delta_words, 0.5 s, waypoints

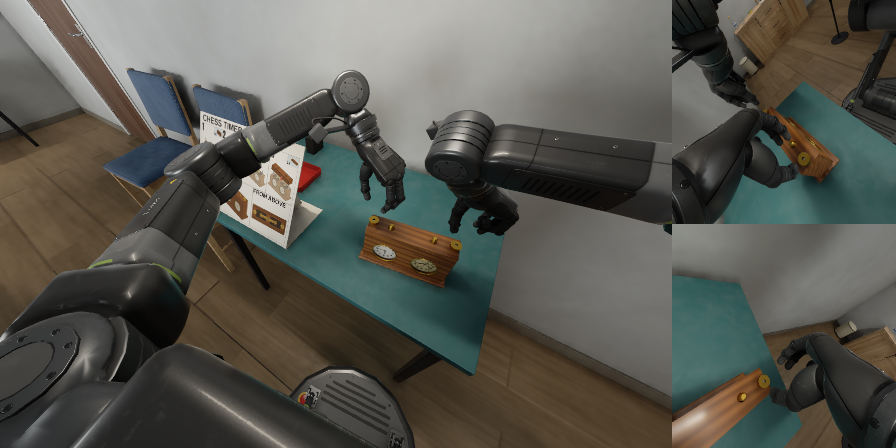R 261 362 292, 0 100 0, 100 0 9, 37, tips 15 21 125, 24 73 126, 6 73 126, -10 41 67, -22 39 60. L 84 362 374, 0 100 0, -73 0 68, 37, tips 15 -21 125, 24 -73 126, 6 -73 125, -10 -41 66, -22 -39 60. Base. Camera 1344, -2 76 65, 100 3 0

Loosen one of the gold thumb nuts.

R down 67 away 2 close 2t500500500i500498500m500499500l501501499 L down 66 away 3 close 2t500499500i500502500m500501500r500500500l500500500 B500500500
